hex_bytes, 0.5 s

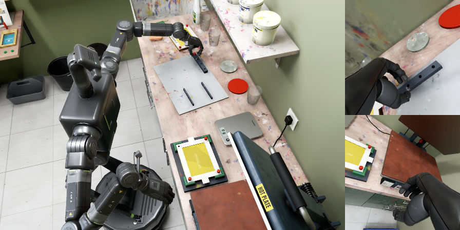R -103 1181 507, 0 100 0, 99 0 -10, 38, tips 15 20 124, 21 74 125, 4 74 126, -12 74 122, -28 76 109. L 83 1290 1485, 0 100 0, -95 -1 -31, 24, tips 15 -28 124, 24 -66 126, 7 -67 125, -10 -40 66, -21 -39 59. Base. Camera 1383, -4 79 61, 100 5 0

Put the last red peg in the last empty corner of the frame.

8048007FF8008008009988008008008008008008008008008008008008008008005337239177E780072ABF2800800800800800800800800800800800800800800800800800800
